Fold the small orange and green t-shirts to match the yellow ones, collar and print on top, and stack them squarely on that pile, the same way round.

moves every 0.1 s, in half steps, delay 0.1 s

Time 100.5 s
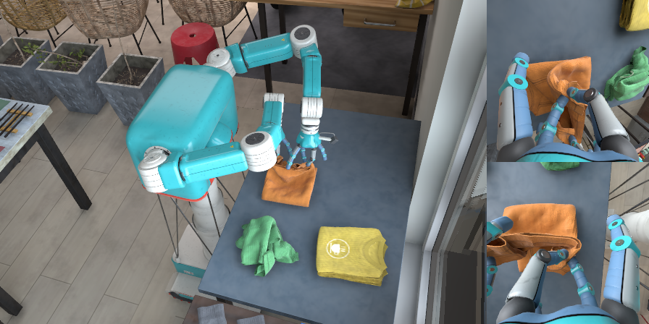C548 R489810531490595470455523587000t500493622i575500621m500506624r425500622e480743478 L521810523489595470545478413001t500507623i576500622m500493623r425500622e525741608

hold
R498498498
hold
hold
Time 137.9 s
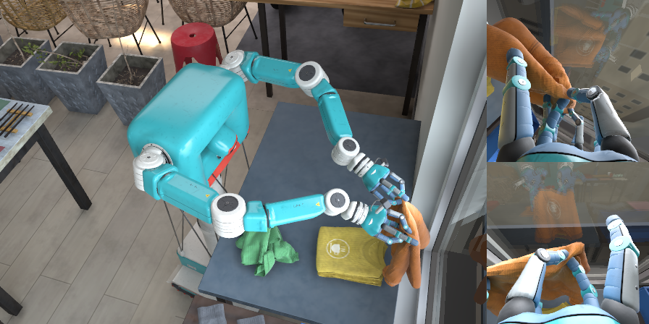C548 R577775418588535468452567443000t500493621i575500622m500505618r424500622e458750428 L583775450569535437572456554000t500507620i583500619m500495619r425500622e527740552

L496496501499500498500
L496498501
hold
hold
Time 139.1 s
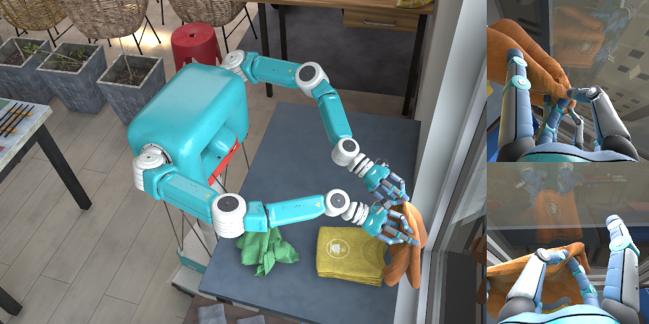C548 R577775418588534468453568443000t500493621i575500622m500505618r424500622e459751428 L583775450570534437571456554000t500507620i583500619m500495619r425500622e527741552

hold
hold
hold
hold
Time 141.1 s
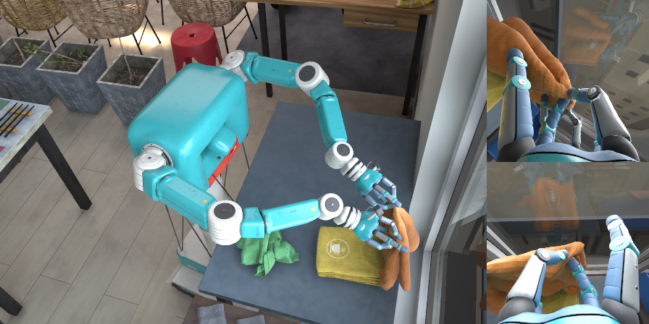C548 R571785420585542468447565445000t500493621i575500622m500505618r424500622e455753424 L577783452568542440573458553000t500507620i583500619m500495619r425500622e527740552

R460498507503500509500 L459498510506496506500
R461498509503500508500 L462500511506496506500
R463500509503498508500 L463502509505498507500e496482499
R463502509503498508500 L465500508505498507500
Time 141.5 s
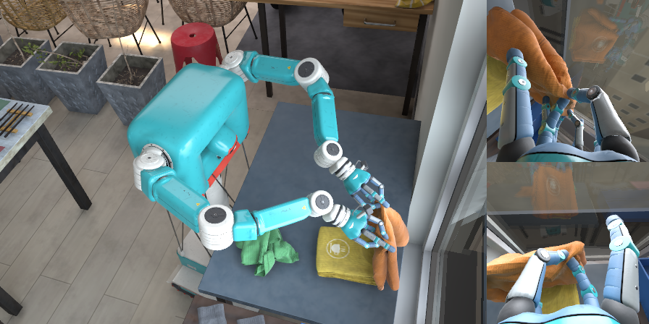C548 R562785421582548469443563447000t500493621i575500622m500505618r424500622e450750419 L568784454567548444574459553000t500507620i583500619m500495619r425500622e527737552

R463502509503498508500 L463502509506496506500
R465502508502498506500 L463504509506496504500
R467504507502498506500 L463504509504498505500
R465506508503500508500 L465506510504498505500
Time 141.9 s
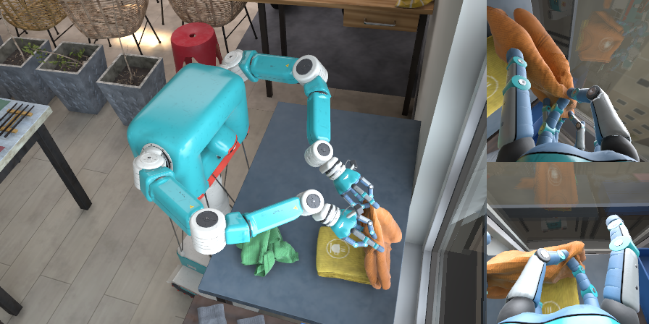C548 R555787423580553471441561447000t500493621i575500622m500505618r424500622e445748415 L561785455566553447574460553000t500507620i583500619m500495619r425500622e525734552

R467506507503500508500 L467508509504496505500
R468508507502498506500 L467510507504496505500
R468510505502498506500 L468512507504498505500
R470512506502498506500 L473512507504498505500
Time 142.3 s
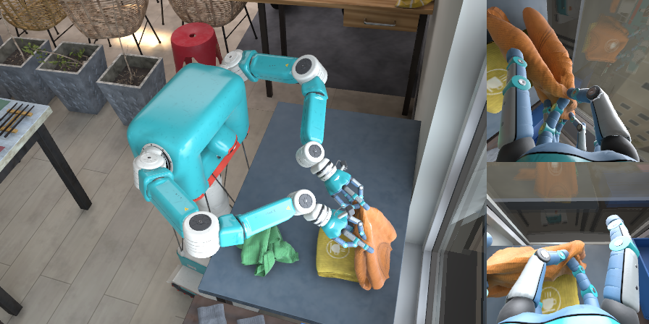C548 R548789424577557473438559448000t500493621i575500622m500505618r424500622e441747412 L554788457565557450575462554000t500507620i583500619m500495619r425500622e525733551

R477510506501498504500 L477512506503498503500
R481510507501498504500 L480510505503498503500e493498492
R486506503 L484508503
R490502501501500502500 L489504504501498502500
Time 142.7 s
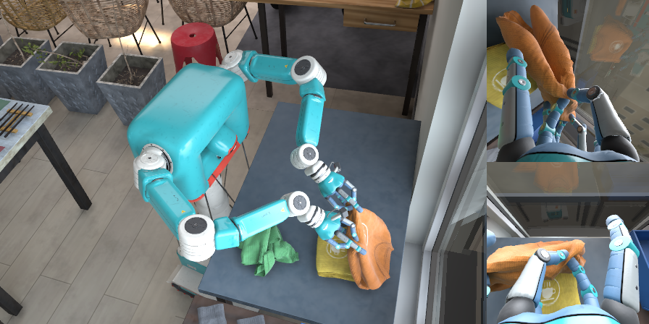C548 R543792426576560475437557447000t500493621i575500622m500505618r424500622e438747410 L550791458564560452575462554000t500507620i583500619m500495619r425500622e524733550

R494498502
L496498501
hold
hold
hold
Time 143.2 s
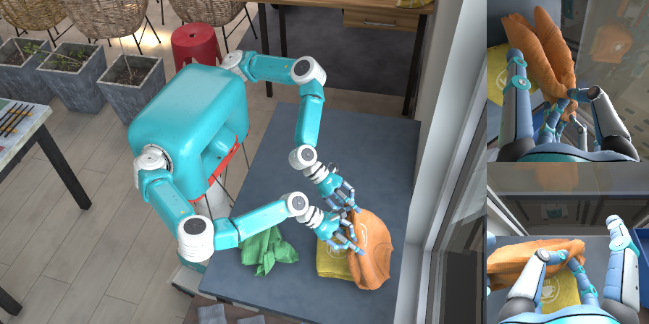C548 R542793426576560475437557448000t500493621i575500622m500505618r424500622e438747409 L549791458564561453575463555000t500507620i583500619m500495619r425500622e524733550

hold
R502492499 L504492501
R508488499499500498500 L510488499499500498500
R515482499 L514484497
R518478496499500498500 L516480497497502499500
R520470495 L520474497497502497500
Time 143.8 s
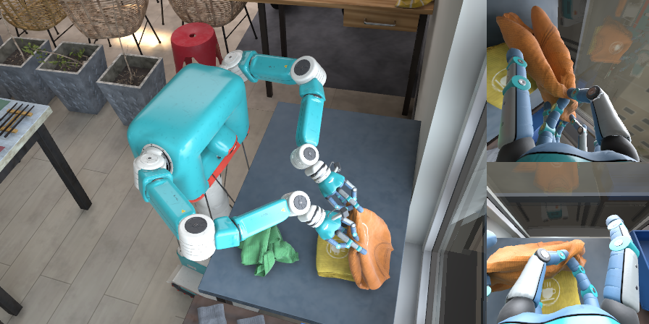C548 R544791425576560474437558448000t500493621i575500622m500505618r424500622e439747410 L551790458565560453575462555000t500507620i583500619m500495619r425500622e524733550

R522466497499500496500 L522470497
R523460498 L524464496497502497500
R523454498499500496500 L523458498
R521440499 L521442499499500498500
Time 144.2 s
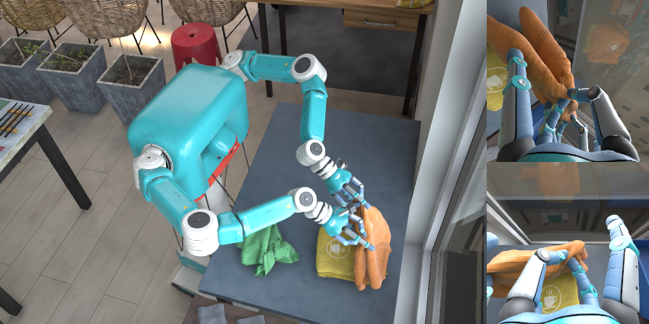C548 R549785424577558474438558447000t500493621i575500622m500505618r424500622e442744412 L555784456565558451575462554000t500507620i583500619m500495619r425500622e524732552

R519430500 L518430498499498498500e491468503
R513430502 L515430499
R508442506 L512440504500498500500
R502462512501502504500 L505462513503498503500
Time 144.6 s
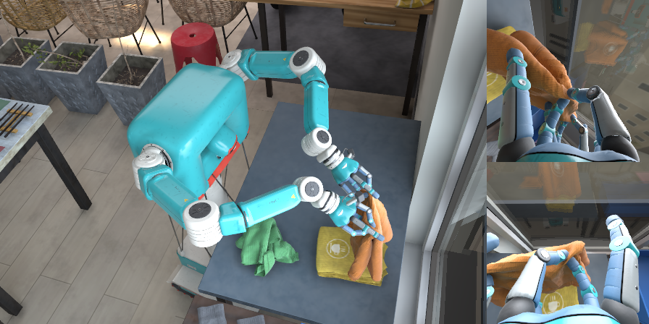C548 R554771424578557474439559447000t500493621i575500622m500505618r424500622e444738415 L560771456566557451574462555000t500507620i583500619m500495619r425500622e523726553

R493480523503506509500 L498480524506500506500
R480488541504510511500 L488488540508502510500
R471488557504510511500 L482488553508504510500
R463490566505510513500e508470518 L479490562508504510500
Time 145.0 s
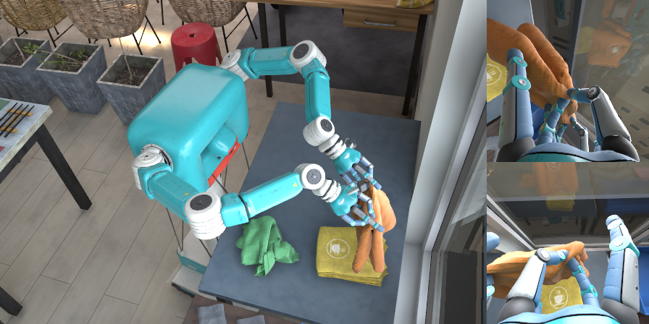C548 R553766429573562472434557451000t500493621i575500622m500505618r424500622e446734418 L560766461563562453576463553000t500507620i583500619m500495619r425500622e525722558

R460492567505510513500 L475492564508502510500
R460496567505510513500 L477494561508502512500
R461498564506510513500 L480498558510504511500
R462496560506514513500 L482496551511510509500
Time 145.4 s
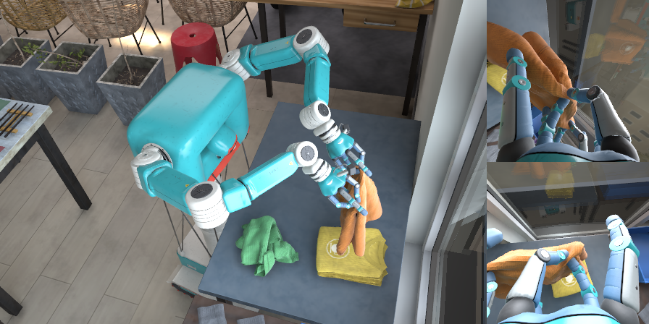C548 R545766443565569469425552458000t500493621i575500622m500505618r424500622e448728422 L555765474557569455580466549000t500507620i583500619m500495619r425500622e528717569

R463498557509518514500 L482496546513516508500
R464496555508520512500 L484496546513520508500e506490542
R464498555508520512500 L485498543515522507500
R462498555508518512500 L487498541515520506500
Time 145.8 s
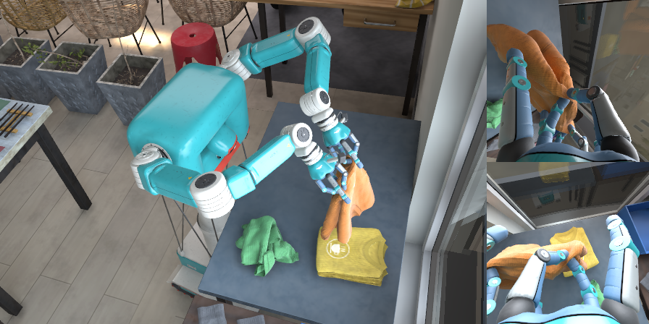C548 R537766455554577466416547471000t500493621i575500622m500505618r424500622e452725428 L551766484547577456587468537000t500507620i583500619m500495619r425500622e530715579

R461498554509520514500 L487498541513520506500
R461498554509520514500 L486500539513520508500
R461498552509520514500 L485500537513520508500
R462500549509518514500e512486530 L484500533515520507500
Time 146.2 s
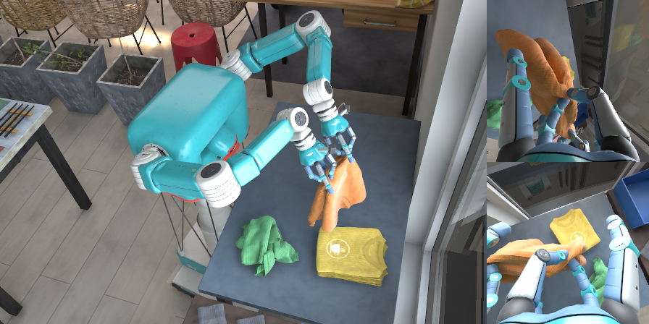C548 R529766467542584465409540487000t500493621i575500622m500506618r424500622e456723434 L548766493536583458593469520000t500507620i583500619m500495619r425500622e532715587

R462500549508520512500 L483498531515520507500
R461500547508522512500 L483498529515520506500
R463500547510522511500 L481500526513522506500
R464500544513522508500 L481500524515524506500
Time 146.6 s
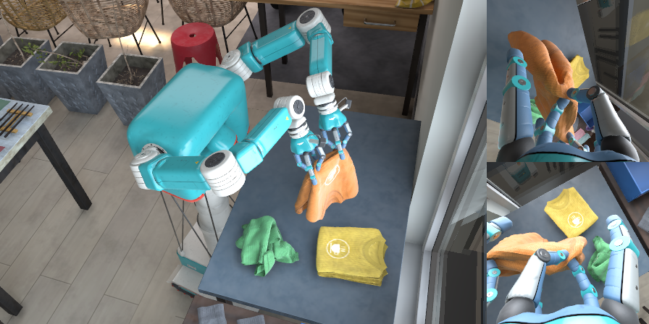C548 R520767477529589465405532503000t500493621i575500622m500506618r424500622e459720441 L545767500526589463596473502000t500507620i583500619m500495619r425500622e532716591

R464500542513524508500 L482500521515524506500
R467502539513524508500 L481500519514522504500
R470502536513522506500 L482502517512520504500
R472502529510520505500 L484500514512516504500
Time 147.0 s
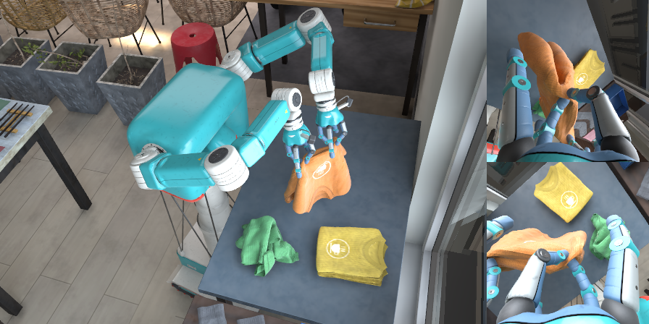C548 R513768486517594470406525522000t500493621i575500622m500506618r424500622e461721445 L541768504516594469596478483000t500507620i583500619m500495619r425500622e533716593

R475500526508516506500 L487500511510514503500
R480500522508514504500 L487500506507514502500
R483500519506512504500 L487500506507512502500
R486500513505508502500 L491498505505508502500
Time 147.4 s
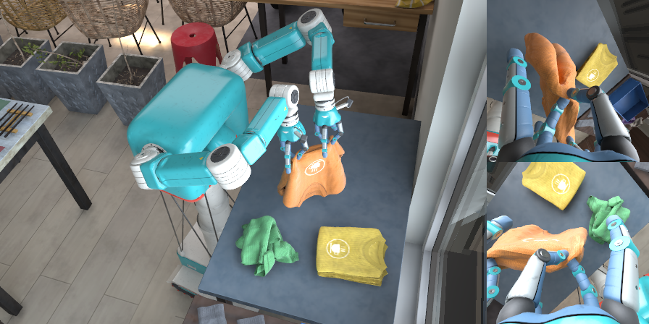C548 R508768492511596475409520536000t500493621i575500622m500506618r424500622e462721446 L538769507510596474594482470000t500507620i583500619m500495619r425500622e533717592

R489500510503506503500 L493498505504506501500
R493498505503504501500
hold
hold
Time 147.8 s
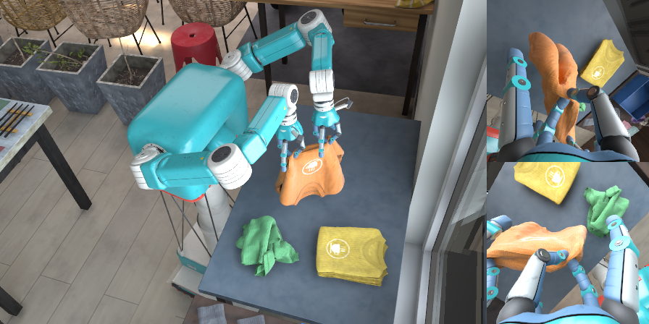C548 R506769494508597477410517541000t500493621i575500622m500506618r424500622e462722447 L536769507508597477592484465000t500507620i583500619m500495619r425500622e533717592

hold
hold
hold
B499500506
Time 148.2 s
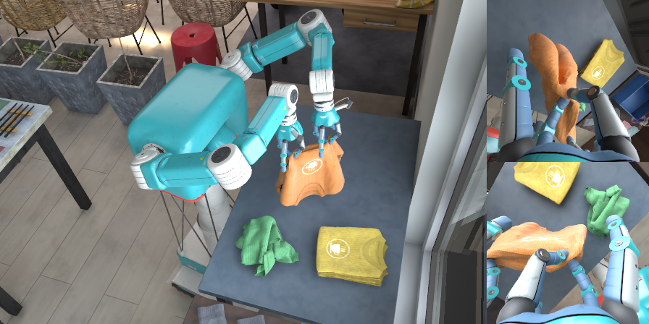C548 R506769494508597477410517541000t500493621i575500622m500506618r424500622e462722447 L536769507508597477592484465000t500507620i583500619m500495619r425500622e533717592

B496500520
R497496503 L498496505 B493500538
B491501550
R497496505 B490503552
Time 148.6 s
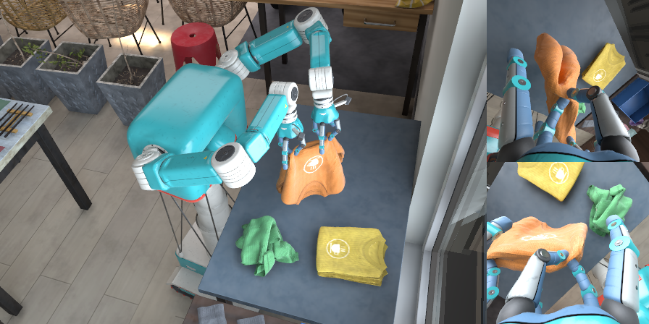C548 R507769499509597478408517536000t500493621i575500622m500506618r424500622e466722449 L536769514509597478594484470000t500507620i583500619m500495619r425500622e529717598

B492505545
B495506532
hold
R497498496 L500498498
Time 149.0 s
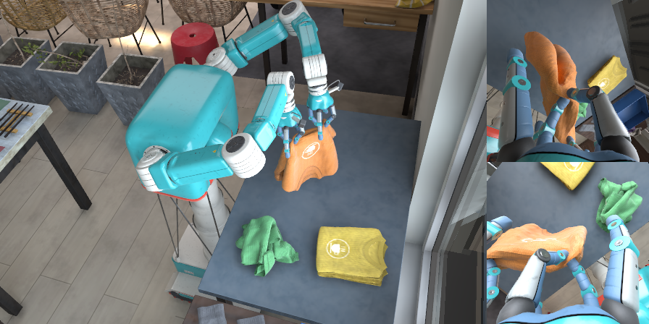C548 R507769510512597479405517525000t500493621i575500622m500506618r424500622e472722455 L535769528512597478597484481000t500507620i583500619m500495619r425500622e518717610

hold
L496496501
hold
R500498500
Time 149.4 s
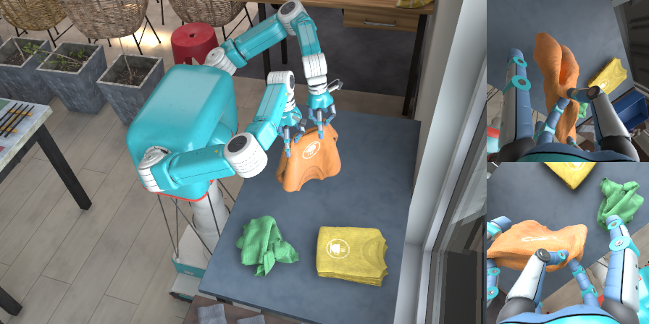C548 R507769510512597479405517524000t500493621i575500622m500506618r424500622e473722455 L535769529512597479597484482000t500507620i583500619m500495619r425500622e517717611

hold
hold
B500500500
hold
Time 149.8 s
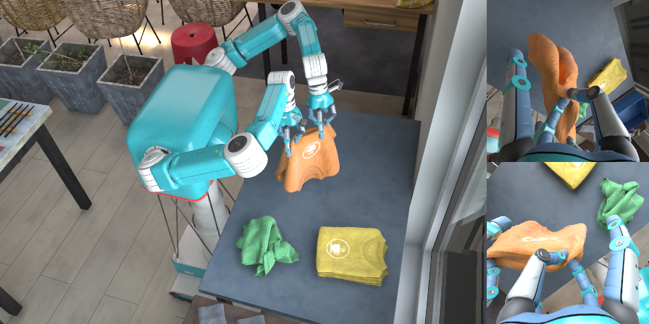C548 R508769510512597479404517524000t500493621i575500622m500506618r424500622e473722456 L535769529512597479597484482000t500507620i583500619m500495619r425500622e517717611

hold
hold
hold
hold
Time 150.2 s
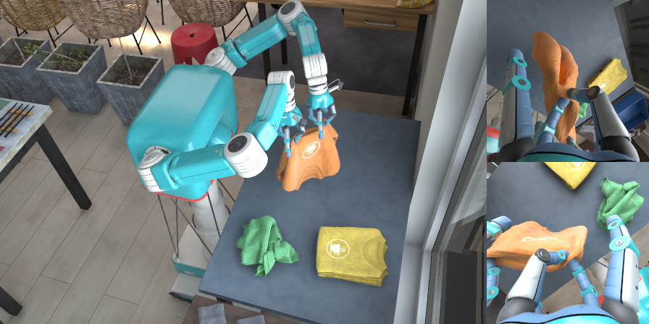C548 R508769510512597479404517524000t500493621i575500622m500506618r424500622e473722456 L535769529512597479597484482000t500507620i583500619m500495619r425500622e517717611

hold
hold
hold
hold
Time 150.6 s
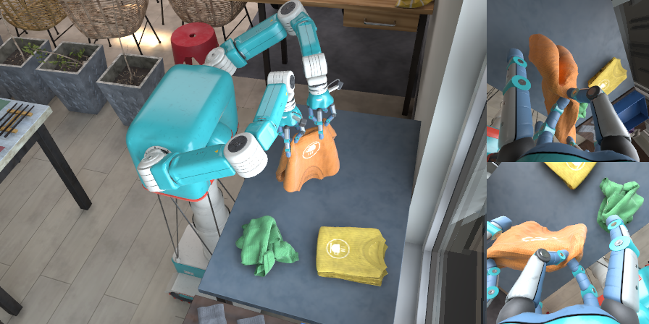C548 R508769510512597479404517524000t500493621i575500622m500506618r424500622e473722456 L535769529512597479597484482000t500507620i583500619m500495619r425500622e517717611

hold
hold
hold
hold
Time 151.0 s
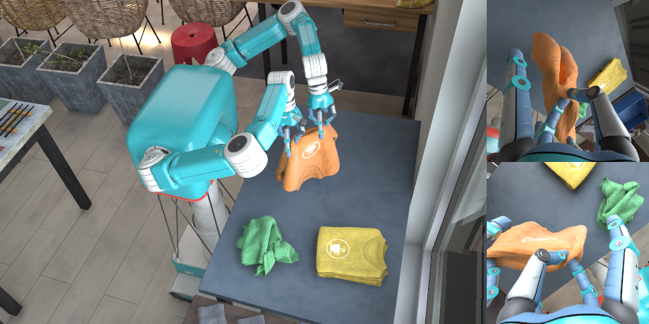C548 R508769510512597479404517524000t500493621i575500622m500506618r424500622e473722456 L535769529512597479597484482000t500507620i583500619m500495619r425500622e517717611

hold
hold
hold
hold
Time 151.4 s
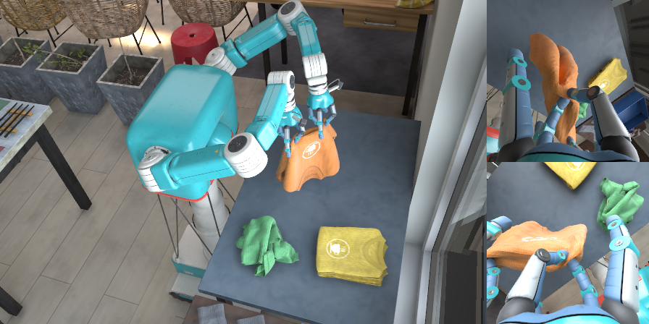C548 R508769510512597479404517524000t500493621i575500622m500506618r424500622e473722456 L535769529512597479597484482000t500507620i583500619m500495619r425500622e517717611

hold
hold
hold
hold
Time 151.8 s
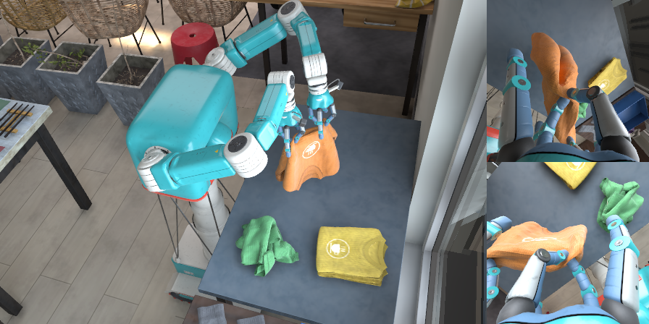C548 R508769510512597479404517524000t500493621i575500622m500506618r424500622e473722456 L535769529512597479597484482000t500507620i583500619m500495619r425500622e517717611

hold
hold
hold
hold
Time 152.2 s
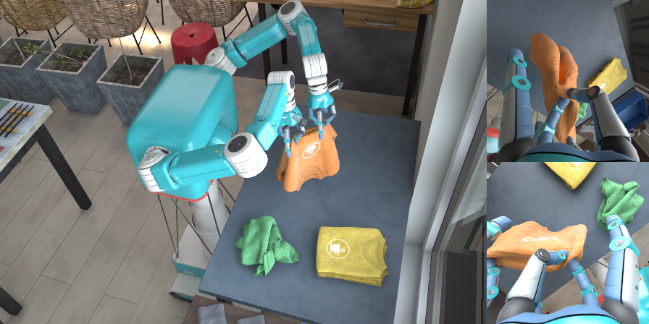C548 R508769510512597479404517524000t500493621i575500622m500506618r424500622e473722456 L535769529512597479597484482000t500507620i583500619m500495619r425500622e517717611

hold
hold
hold
hold
